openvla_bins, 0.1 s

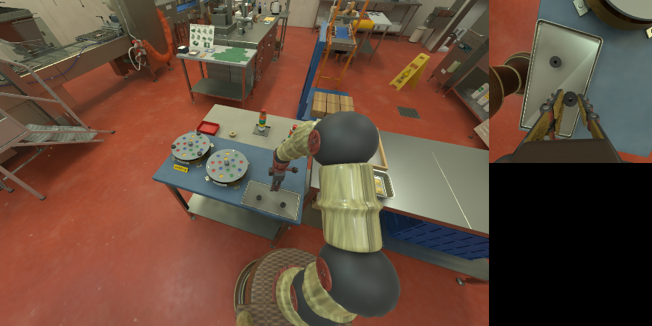R 170 131 939, 0 60 80, 1 -80 60, 30. Camera 1765, 0 -62 -79

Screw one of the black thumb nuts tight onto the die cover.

119 112 123 127 121 119 38
